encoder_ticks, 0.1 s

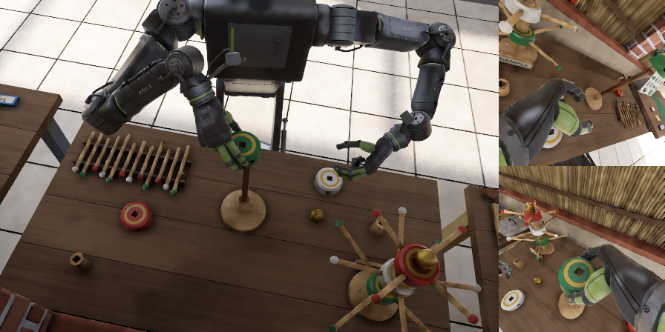R joints 65 33 -39 131 62 -96 81, 403 -39 359, -4 51 -86, 100 9 1, 80, tips 15 1 124, 24 95 126, 6 96 125, -10 43 56, -22 42 51. L joints -46 73 28 120 131 -45 16, 324 244 209, -24 -90 -35, -95 13 30, 48, tips 15 -15 124, 24 -78 125, 7 -79 125, -10 -40 66, -22 -39 60. Torso joints 426. Base. Camera 893 -44 1073, -52 3 -85, -2 100 5
2788,2426,1604,3544,2754,955,2972,80,15,1,124,24,95,126,6,96,125,-10,43,56,-22,42,51,1530,2881,2366,3409,3538,1541,2229,48,15,-15,124,24,-78,125,7,-79,125,-10,-40,66,-22,-39,60,426,0,0,2048

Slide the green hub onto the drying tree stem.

2784,2402,1575,3547,2718,957,2989,64,18,51,116,21,69,126,6,69,122,-10,43,56,-22,42,51,1530,2881,2366,3409,3538,1541,2229,48,15,-15,124,24,-78,125,7,-79,125,-10,-40,66,-21,-39,60,426,0,0,2048
